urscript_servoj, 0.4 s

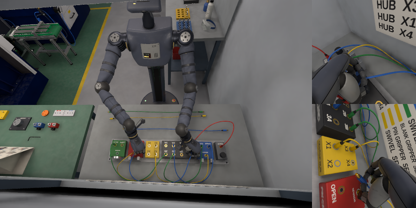R joints 67 20 -83 63 49 -43 3, 710 -84 87, 24 -24 -94, 71 71 1, 2, tips 17 34 106, 18 57 108, 7 45 63, -10 43 56, -22 42 51. L joints 48 10 -29 55 -10 -77 97, 739 263 93, 34 -12 -93, -33 -94 0, 0, tips 17 -38 106, 19 -51 108, 7 -45 62, -10 -43 56, -22 -42 51. Torso joints 806. Base. Camera 891 113 1053, -49 -8 -87, -4 100 -8
servoj([1.1727, 0.3415, -1.4410, 1.0915, 0.8556, -0.7418, 0.0509]) # right
rq_move(250) # right
set_thumb([0.017, 0.034, 0.106]) # right
set_index([0.018, 0.057, 0.108]) # right
set_middle([0.007, 0.045, 0.063]) # right
set_ring([-0.010, 0.043, 0.056]) # right
set_little([-0.022, 0.042, 0.051]) # right
servoj([0.8437, 0.1732, -0.4999, 0.9569, -0.1719, -1.3445, 1.6909]) # left
rq_move(255) # left
set_thumb([0.017, -0.038, 0.106]) # left
set_index([0.019, -0.051, 0.108]) # left
set_middle([0.007, -0.045, 0.062]) # left
set_ring([-0.010, -0.043, 0.056]) # left
set_little([-0.022, -0.042, 0.051]) # left
set_torso([0.806])
set_base([0.000, 0.000, 0.0000])

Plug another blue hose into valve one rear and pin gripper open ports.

servoj([1.2541, 0.4103, -1.4470, 1.1899, 0.9859, -0.7834, -0.0688]) # right
rq_move(255) # right
set_thumb([0.019, 0.044, 0.101]) # right
set_index([0.020, 0.047, 0.102]) # right
set_ring([-0.011, 0.043, 0.056]) # right
set_little([-0.021, 0.041, 0.051]) # right
servoj([0.8741, 0.2077, -0.4858, 1.0549, -0.1214, -1.4163, 1.5774]) # left
set_thumb([0.020, -0.058, 0.093]) # left
set_index([0.023, -0.033, 0.093]) # left
set_ring([-0.010, -0.043, 0.055]) # left
set_base([0.000, 0.000, 0.0005])
